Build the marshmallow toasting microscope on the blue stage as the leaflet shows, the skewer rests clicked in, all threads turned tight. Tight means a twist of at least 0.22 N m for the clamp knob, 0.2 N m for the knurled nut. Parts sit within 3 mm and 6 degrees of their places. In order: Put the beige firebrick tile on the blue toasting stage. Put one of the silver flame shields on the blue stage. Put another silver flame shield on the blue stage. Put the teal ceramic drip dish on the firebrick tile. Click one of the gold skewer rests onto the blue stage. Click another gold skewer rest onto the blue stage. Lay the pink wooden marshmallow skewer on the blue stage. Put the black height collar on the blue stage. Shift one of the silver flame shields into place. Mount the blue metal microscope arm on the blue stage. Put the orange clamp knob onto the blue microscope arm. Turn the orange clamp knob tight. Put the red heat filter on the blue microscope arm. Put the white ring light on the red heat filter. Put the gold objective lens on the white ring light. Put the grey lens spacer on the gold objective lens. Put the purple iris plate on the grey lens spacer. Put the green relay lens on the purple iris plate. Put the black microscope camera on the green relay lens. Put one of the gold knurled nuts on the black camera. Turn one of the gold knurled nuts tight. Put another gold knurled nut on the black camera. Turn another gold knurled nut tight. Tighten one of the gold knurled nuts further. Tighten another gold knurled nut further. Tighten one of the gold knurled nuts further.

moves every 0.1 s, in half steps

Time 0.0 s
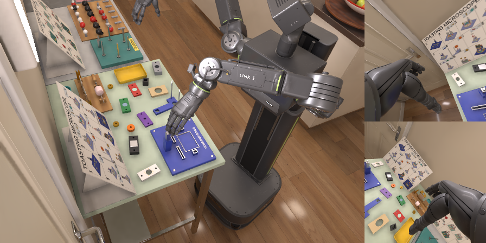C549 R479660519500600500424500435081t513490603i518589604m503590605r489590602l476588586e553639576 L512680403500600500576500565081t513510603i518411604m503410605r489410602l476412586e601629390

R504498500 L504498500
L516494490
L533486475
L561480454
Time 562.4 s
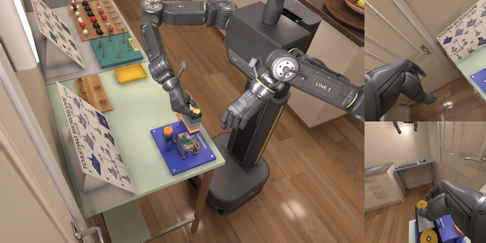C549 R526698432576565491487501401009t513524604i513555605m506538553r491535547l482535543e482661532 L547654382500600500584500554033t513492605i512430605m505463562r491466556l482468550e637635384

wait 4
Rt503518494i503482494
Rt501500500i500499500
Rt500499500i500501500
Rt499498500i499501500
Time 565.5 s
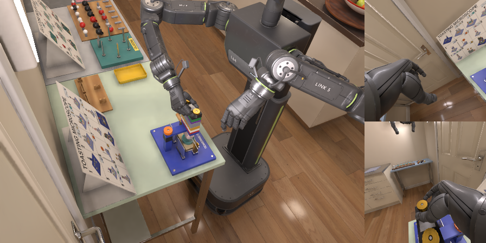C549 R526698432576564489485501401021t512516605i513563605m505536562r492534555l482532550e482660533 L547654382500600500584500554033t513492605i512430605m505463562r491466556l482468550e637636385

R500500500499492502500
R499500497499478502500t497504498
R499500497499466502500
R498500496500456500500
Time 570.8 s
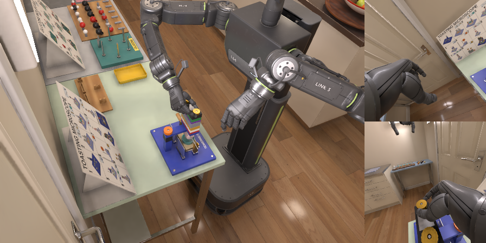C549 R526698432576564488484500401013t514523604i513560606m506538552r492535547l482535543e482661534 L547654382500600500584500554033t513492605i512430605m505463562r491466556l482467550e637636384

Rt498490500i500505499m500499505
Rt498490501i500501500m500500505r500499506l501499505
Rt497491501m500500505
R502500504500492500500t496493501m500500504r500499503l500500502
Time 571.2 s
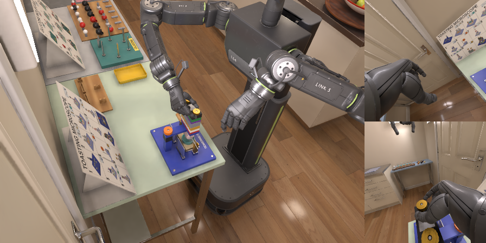C549 R526699432576564488484500401023t514514604i513563605m506537558r492534553l482533548e482662533 L547654381500600500584500554033t513492605i512430605m505463562r491466556l482468550e637636384

R500498500500480500500t497497500m499499504r500500502l500500501
R501498498500466500500t497499500l500500501e503532469
R499498497499460502500r500501502l500499502
R499498497497456501500t497502500l500500501
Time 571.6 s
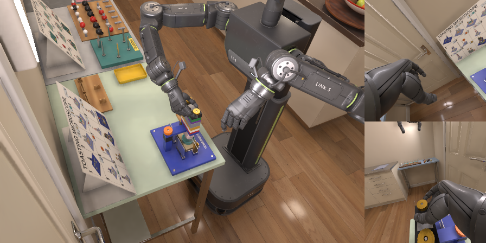C549 R526698432576564499498500400025t514512605i513562606m505536562r492534555l482533549e482665530 L547654382500600500584500554033t513492605i512430605m505463562r491466556l482467550e637636385

R499498497498456499500t496503500l500500501
R499498497498454499500t495504500
R501500498498454499500t494504500
R502500497498454499500
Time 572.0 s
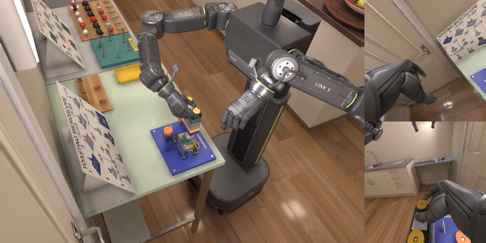C549 R526698432575564517523500403022t514515605i513562606m505536562r492534556l482533550e484670521 L547654382500600500584500554033t513492605i512430605m505463562r491466556l482467550e637636385

R504500498500456500500t494502499
R504500498500462500500t494502499
hold
Rt494501499
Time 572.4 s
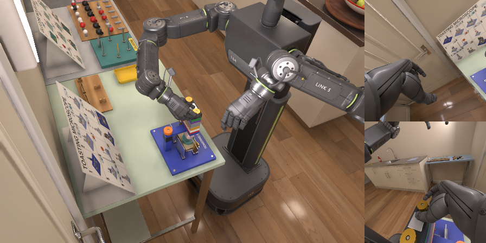C549 R526698432570564533542500409020t513517605i513562606m505536562r492534556l482533550e487671512 L547654381500600500584500554033t513492605i512430605m505463562r491466556l482468550e637636385

hold
hold
Rt495500500
hold
R501504503499500502500t499504500i500494500
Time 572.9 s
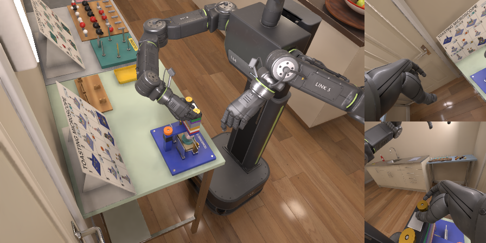C549 R526698432569564534544500410020t513517604i513562606m505536562r492534556l482533550e487672511 L547654382500600500584500554033t513492605i512430605m505463562r491466556l482468550e637636385

R502506501
R501506503499506502500t500505500i500494500
R502504504499518502500i500498500e490492527
R501504506499528502500t498504500
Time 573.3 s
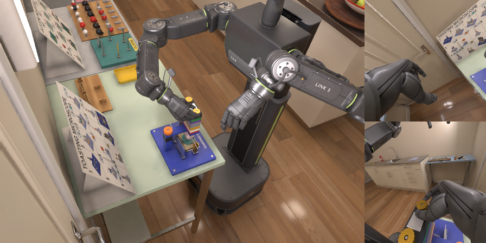C549 R526698431570564532542500409014t515520605i513558606m505536562r492534556l482533550e487671512 L547654381500600500584500554033t513492605i512430605m505463562r491466556l482468550e637636385

R500502507499536502500t497504500i499500499
R499502509500538500500t497500500i499497500
R501502510500540500500t498514496i502484495m500500499r500500499l500500499
R502502508498532499500t500526490i505471488m501500497r500500497l500500498
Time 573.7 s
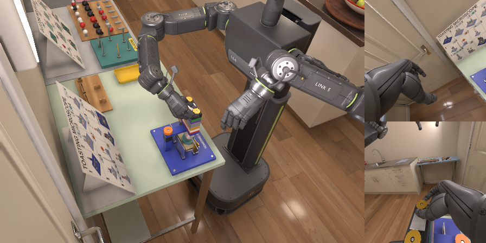C549 R526698432574565518523500403011t516522604i513556606m505536562r492534555l482533550e484670520 L547654382500600500584500554033t513492605i512430605m505463562r491466556l482468550e637636384

R501502506498522499500t502535483i507463480l501500498
Ri507464480m500500497l501500498
Rm500500497r499500498l501500498
Rr499500498
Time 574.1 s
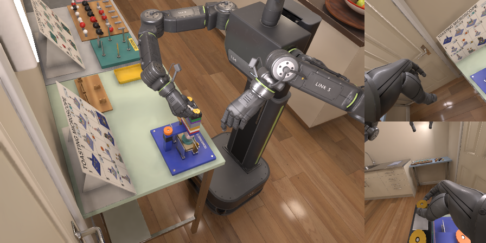C549 R526698432576564511515499401009t515525604i513556605m505537558r492534552l483533547e483669524 L547654382500600500584500554033t513492605i512430605m505463562r491466556l482468550e637636384

Rm500500497r500500498l500500498
hold
R501502503500508500500m500500497r500500498l500500498
R502502504500518500500
R501502506500528500500
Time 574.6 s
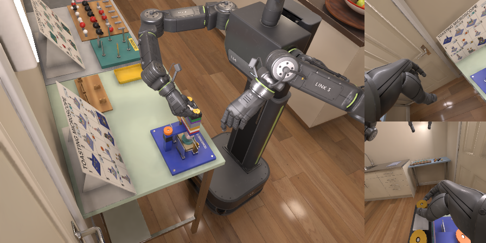C549 R526698432576564509512499401009t515524604i513556605m506537554r492534550l482533545e483669525 L547654382500600500584500554033t513492605i512430605m505463562r491466556l482467550e637635384

R501502506500534500500m500501499r500501498l500501499
R503502507500536500500e493466538
R501502506499538502500
R501502506499532502500
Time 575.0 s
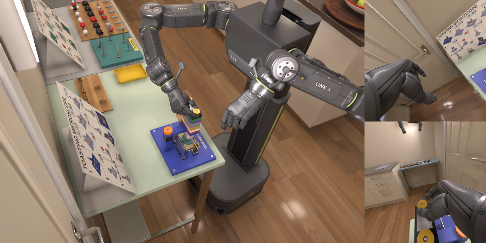C549 R526698432576564495494499400010t514524604i513556605m506537553r492535548l482534544e482665531 L547654382500600500584500554033t513492605i512430605m505463562r491466556l482467550e637636384

hold
Rr500501499l500501499
hold
hold
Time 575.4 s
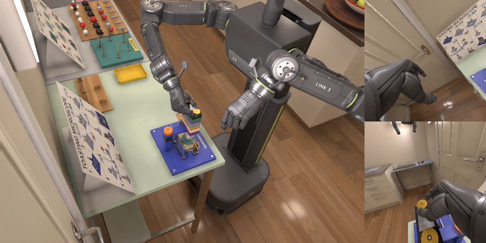C549 R526699432575565488486499401010t514524604i513556605m506538553r492536547l482535543e482661533 L547654382500600500584500554033t513492605i512430605m505463562r491466556l482467550e637635385

hold
R501500503t502518494i503480493
Rt500499500i500499500
Ri500501500
R501500503500502500500t500499500i500501500
Rt499498500i500501500
Rt499497500i500502500
Rt498491500i500507499m500499503r500499503l500499503
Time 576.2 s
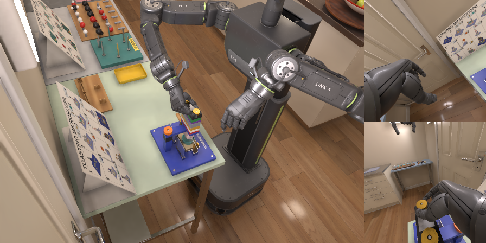C549 R526699432575565488485499401014t515522604i513559606m506538553r492536547l482535543e482661533 L547654382500600500584500554033t513492605i512430605m505463562r491466556l482468550e637636384

Rt497490500m500500505
Rt496490501i499503500m500500505r500498504l501498505
Rt495491501m500500505r500499505l500499503
R501492503t497496500m500500504l500500502
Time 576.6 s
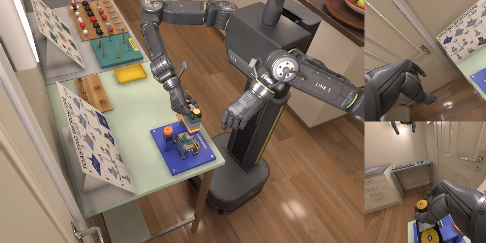C549 R526699432575565488485499401025t514513604i512564606m506537559r492534552l482533547e482661533 L547654381500600500584500554033t513492605i512430605m505463562r491466556l482467550e637636385

R501480503t497498500m500500503l500500501
R497470512500496500500t497499500r500500502l500500501
R488470530500490500500t499502500
R478476550500484500500t501503500m500500501l500500501
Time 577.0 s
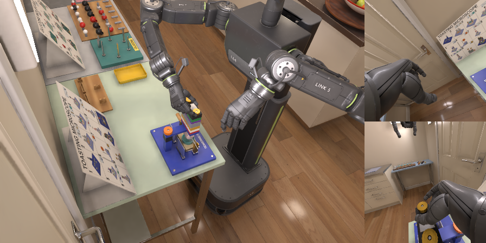C549 R526695433575565489486500401026t511512604i512564606m506537562r492534555l482533549e482660534 L547654381500600500584500554033t513492605i512430605m505463562r491466556l482468550e637636385

R470486566500478500500l501499501
R469496568500476500500t501502500
R472508560500478500500
R480512544500484500500
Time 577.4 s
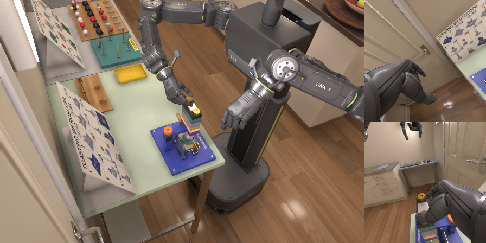C549 R521694443576565498498500400023t512514604i512564606m506537562r492534555l482532550e481664542 L547654382500600500584500554033t513492605i512430605m505463562r491466556l482468550e637636385

R488510526
hold
hold
hold
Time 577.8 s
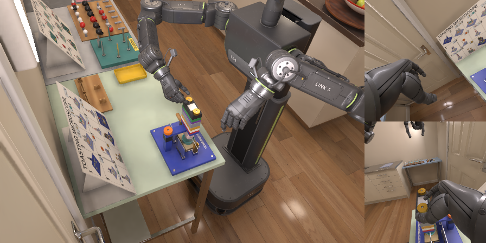C549 R519695446576565501502500400023t512515604i512564606m506537562r492534555l482532550e481666544 L547654382500600500584500554033t513492605i512430605m505463562r491466556l482468550e637636385

hold
R502504504e499496497
R502510504501498498500
R503514502
R503512502501500498500
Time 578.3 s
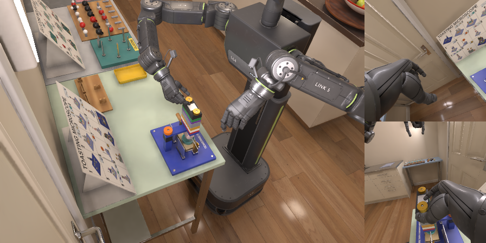C549 R520697446577564502502500400023t512515604i512564606m506537562r492534555l482532550e481666544 L547654382500600500584500554033t513492605i512430605m505463562r491466556l482468550e637636385

R502508504500510500500
R501504506500520500500
R501502506498526499500
R501500506498528499500
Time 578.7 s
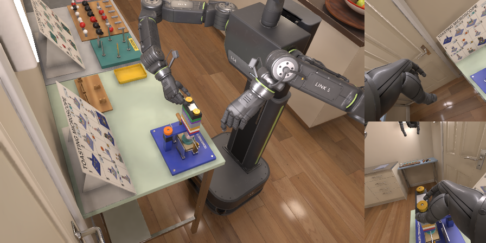C549 R520698447577564494492500400023t512515604i513564606m506537562r492534555l482532550e482666546 L547654382500600500584500554033t513492605i512430605m505463562r491466556l482467550e637636385

R501500506500522500500
Ri500500499
hold
hold
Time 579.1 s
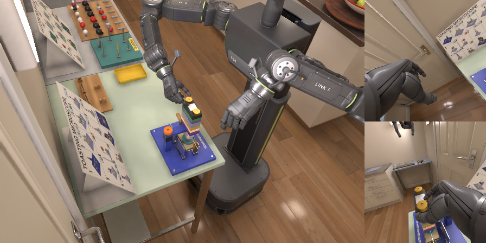C549 R520698447576564488485500401023t512515604i513563605m506537562r492534555l482532550e482664549 L547654382500600500584500554033t513492605i512430605m505463562r491466556l482467550e637636385

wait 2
Rt501503500i500499500
Rt501511498i501490499m500500498r500500499l500501499
Rt502521495i502481496m500500497r500500497l500500498
Rt500498501i500502501m499500500r499500500l500500501
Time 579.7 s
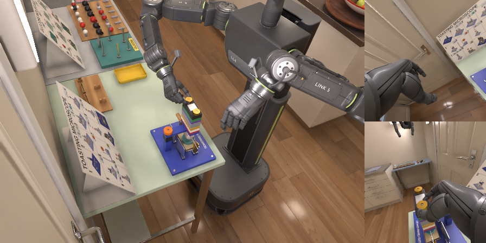C549 R520698447576564488485500401011t513524603i513557604m506537560r492534554l482533548e482664549 L547654382500600500584500554033t513492605i512430605m505463562r491466556l482468550e637636385

R502500501500492500500t499492501i499506501m500500501r500500501
R500500500500480500500t500491501i499507501
R501500498500468500500t500496500i499503500m500500501
R500500496500460500500i499503500
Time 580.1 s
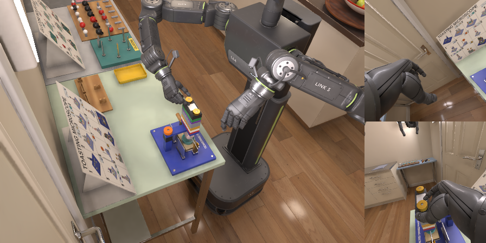C549 R520698447577564497495500400022t513515604i513563605m505537562r492534555l482533550e482666547 L547654382500600500584500554033t513492605i512430605m505463562r491466556l482468550e637636385

R503500495500456500500t500501500e498522442
R503500495498454499500
R505500496498454499500
R504500498498456499500
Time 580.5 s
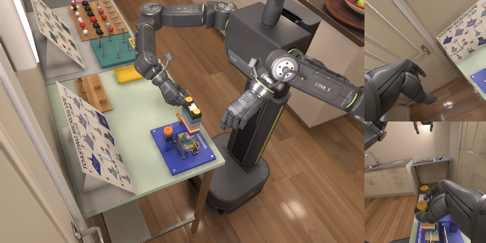C549 R520698446575564515520500402021t513516604i513564605m505537562r492534555l482533550e481669538 L547654382500600500584500554033t513492605i512430605m505463562r491466556l482467550e637636385

R504500498500456500500e505504435
R504500498500456500500i500500501
R504498498500462500500
Ri500499500
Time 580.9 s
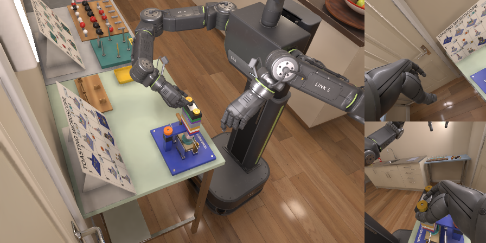C549 R520698446570564531541499409021t513516604i513564606m505537562r492534555l482533550e482670528 L547654381500600500584500554033t513492605i512430605m505463562r491466556l482468550e637636385

hold
hold
R502500504499498502500
hold
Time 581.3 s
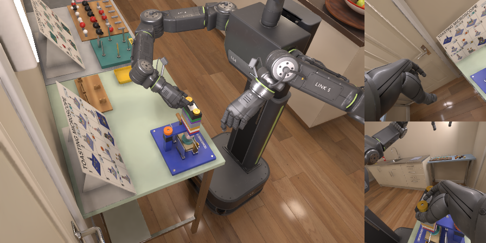C549 R520698446569564534544500410021t513516604i513563605m505537562r492534555l482533550e483670526 L547654382500600500584500554033t513492605i512430605m505463562r491466556l482468550e637636385

hold
hold
R501500503502500501500t500504500i500495500
R499502502502502501500
R499502502502512501500t500504500i500495500
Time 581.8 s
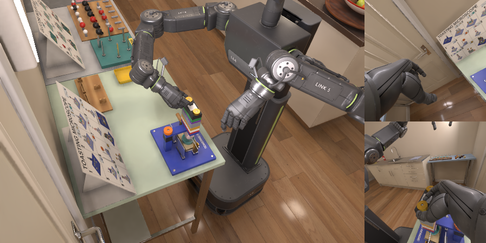C549 R520698446569564534544500410016t513519604i513560606m505537562r492534555l482533550e483670526 L547654381500600500584500554033t513492605i512430605m505463562r491466556l482467550e637636385

R500502504500524500500t500504500i500494500
R497502508500532500500i499495500
R499502509499536502500t500499500i499494500
R499502509499538502500i500493500
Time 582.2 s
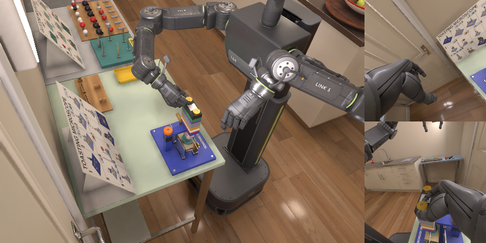C549 R520698446573564522529500404014t512520604i513556606m505537562r492534555l482533550e482670532 L547654382500600500584500554033t513492605i512430605m505463562r491466556l482467550e637636385

R499502509500536500500t501512497i501487496m500500499r500500499l500500499
R498502506500528500500t503526492i504475489m500500497r500500498l500500498
R498502506t504535485i506467481r500500497l501500498
Rm500500497l501500498
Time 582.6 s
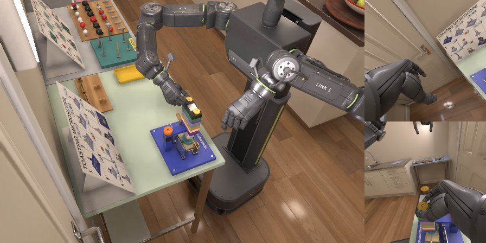C549 R521698446576565511515499401010t512522604i513553605m505537560r492534553l482533548e481669538 L547654382500600500584500554033t513492605i512430605m505463562r491466556l482468550e637636385

Rt505534485i507467482m500500497r500500498l501500498
Rr500500498l500500498
Rm500500497r500500498l500500498
hold
R497502505502510501500t504534484m500500498r500500498l500500498e499488509
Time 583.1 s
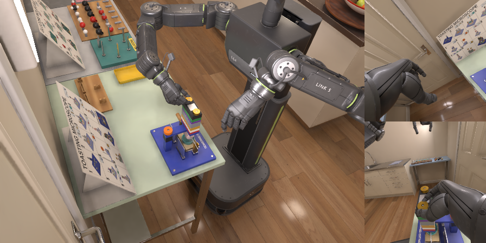C549 R520698446576565511514500401010t513523604i513553605m505537556r492533550l482533546e481669539 L547654381500600500584500554033t513492605i512430605m505463562r491466556l482467550e637636385

R496502507502518501500m500500498r500500498
R496502507500524500500
R495500508500526500500
R494500506500520500500t504533485m500501498r499501499l500501499
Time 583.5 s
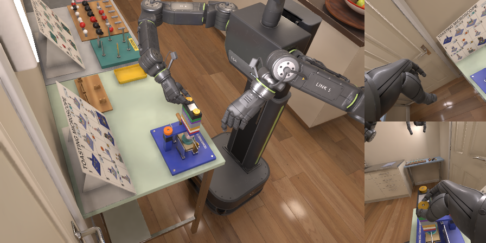C549 R521698446576565502503500400009t512524604i514554606m505537554r492533549l482533544e481667542 L547654382500600500584500554033t513492605i512430605m505463562r491466556l482468550e637636385

hold
hold
hold
hold
R493502503500510500500t506533485r500501499l500501499
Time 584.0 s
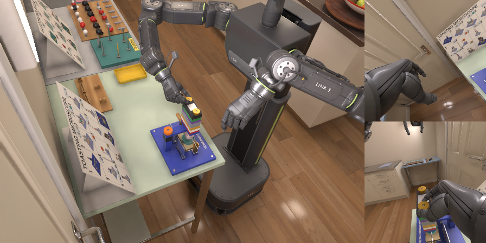C549 R521698446576565500500500400010t511524604i514553606m505538552r491534548l482534544e481666544 L547654382500600500584500554033t513492605i512430605m505463562r491466556l482467550e637636385

R495502504500518500500
R494502506499524502500
R494500506499526502500
hold
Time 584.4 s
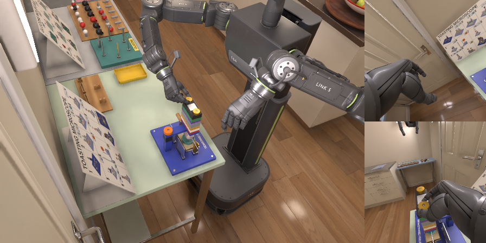C549 R521698446576565493490500401009t511524604i514553606m505538552r492535547l482535543e482665547 L547654382500600500584500554033t513492605i512430605m505463562r491466556l482468550e637636385

hold
hold
hold
hold
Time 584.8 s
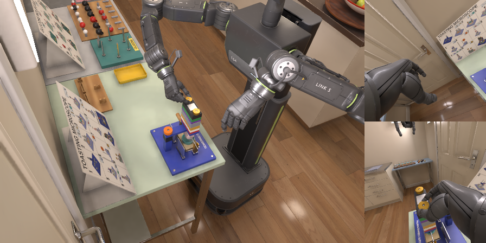C549 R521698446575565489486500401010t511524604i514553606m505538552r492535547l482535543e482664548 L547654381500600500584500554033t513492605i512430605m505463562r491466556l482467550e637636385

Rt503518494i502482493r500501500
Rt500499500i500499500r500500499
Ri500501500r500499500
Rt500499500i500501500r500499500
Rt500499500i500501500
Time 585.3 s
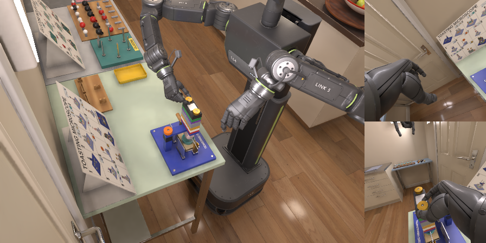C549 R520698446575565489485500401014t512521604i514556606m505538552r492534547l482535543e482664548 L547654381500600500584500554033t513492605i512430605m505463562r491466556l482468550e637636385

R500500504500502500500t500499500i500502500r500501500
Rt500493500i499508499m500499504r500500503l500500501
R501500503t500494500i498509499m500499505r500499503l500499504
Rt501497500i498508499m500500505r500499506l500499503
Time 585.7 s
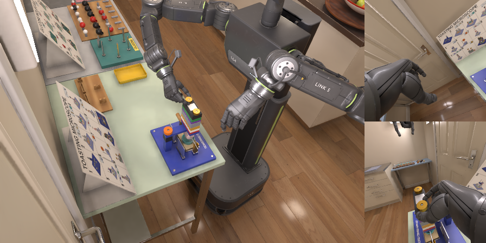C549 R520698447575565488485500401021t512516604i514561605m505537555r492534549l482534544e482664549 L547654382500600500584500554033t513492605i512430605m505463562r491466556l482468550e637636385

Ri498506499m500500505l501499505
R502498501500494500500m500500505r500500502
R501494498500482500500i498503500m500499504r500500502l501499503
R501488498500472500500
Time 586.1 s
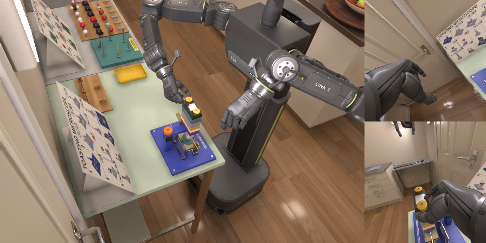C549 R520698447576565491488500401023t512515604i512566604m505537562r492534553l482533549e482664548 L547654382500600500584500554033t513492605i512430605m505463562r491466556l482468550e637636385

R500486496500466500500i499500501r500500502l500500501
R501488498i501497501
R502492501498496499500e499496497
R501496506498518499500i501497500
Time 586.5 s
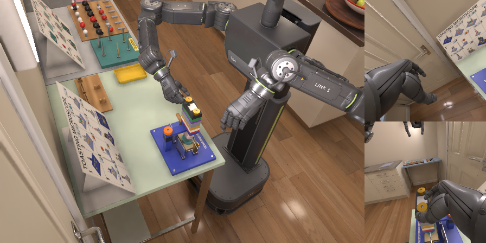C549 R520696446576565501501500400022t512516604i512565605m505536562r492534555l482533550e481666544 L547654381500600500584500554033t513492605i512430605m505463562r491466556l482467550e637636385

R502498508500530500500
R502498508500530500500
R501498506500520500500
hold
